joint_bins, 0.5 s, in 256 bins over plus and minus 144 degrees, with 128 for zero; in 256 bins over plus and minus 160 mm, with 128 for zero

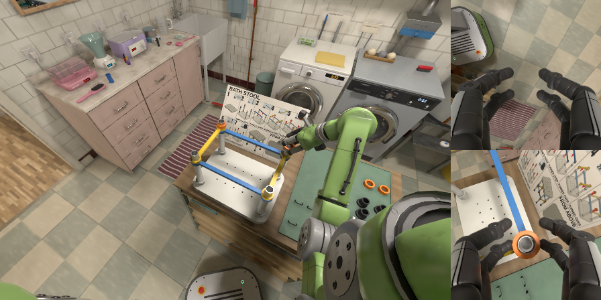R joints 33 -27 87 61 79 -128 83, 512 -319 272, 49 31 -81, 53 -85 -1, 37, tips 19 -27 146, 18 26 147, -18 27 147, -18 -27 147. L joints 78 -25 86 47 53 -139 -130, 163 585 162, 0 0 -100, 26 97 0, 34, tips 18 25 146, 18 -25 146, -18 -25 147, -18 25 147. Torso joints 808. Base. Head -9 52. Camera 106 -12 807, 61 -10 -79, -17 -99 0

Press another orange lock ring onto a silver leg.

128 128 125 129 126 131 125 91 128 124 128 128 131 128 128 133 128 128 123 128 128 128 128 128 128 128 128 70 128 128 128 128 128 128 128 128 128 128 128 128 128 128 128 128 128 128
